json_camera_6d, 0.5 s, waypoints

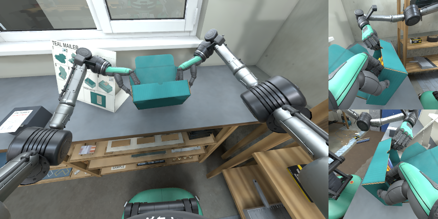R 97 -101 501, -1 95 30, -100 0 -5, 4, tips 14 34 123, 21 53 125, 4 55 126, -13 58 120, -27 55 109. L -132 -77 481, 42 85 33, -90 44 1, 5, tips 15 -34 124, 21 -55 123, 4 -54 126, -13 -55 120, -27 -55 109. Base. Head -4 40. Camera 1256, 1 -64 -77
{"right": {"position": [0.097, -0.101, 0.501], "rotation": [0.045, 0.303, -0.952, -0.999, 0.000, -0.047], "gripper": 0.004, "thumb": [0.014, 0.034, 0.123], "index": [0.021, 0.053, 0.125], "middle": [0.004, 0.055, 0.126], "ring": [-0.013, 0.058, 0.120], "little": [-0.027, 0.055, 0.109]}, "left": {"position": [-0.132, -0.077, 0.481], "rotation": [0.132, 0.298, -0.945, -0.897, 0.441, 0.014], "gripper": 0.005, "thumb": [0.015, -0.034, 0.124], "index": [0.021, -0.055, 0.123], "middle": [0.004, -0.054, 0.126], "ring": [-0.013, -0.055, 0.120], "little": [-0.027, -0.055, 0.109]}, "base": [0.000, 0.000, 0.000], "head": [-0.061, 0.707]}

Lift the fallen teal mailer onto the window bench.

{"right": {"position": [0.097, -0.096, 0.507], "rotation": [0.076, 0.504, -0.861, -0.995, -0.022, -0.101], "gripper": 0.000, "thumb": [0.019, 0.058, 0.114], "index": [0.020, 0.043, 0.121], "middle": [0.004, 0.049, 0.122], "ring": [-0.013, 0.056, 0.119], "little": [-0.027, 0.055, 0.109]}, "left": {"position": [-0.127, -0.077, 0.483], "rotation": [0.164, 0.506, -0.847, -0.916, 0.398, 0.060], "gripper": 0.000, "thumb": [0.018, -0.056, 0.116], "index": [0.020, -0.050, 0.120], "middle": [0.004, -0.045, 0.121], "ring": [-0.012, -0.049, 0.117], "little": [-0.027, -0.055, 0.110]}, "base": [0.000, 0.000, 0.000], "head": [-0.061, 0.707]}
